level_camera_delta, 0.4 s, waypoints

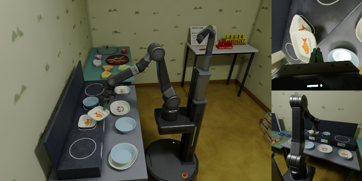R -240 868 1114, -29 89 -35, 57 45 68, 2. Base. Camera 1055, -1 54 84, 100 1 0

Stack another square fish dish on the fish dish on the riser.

R469503470501550500498 B500500500
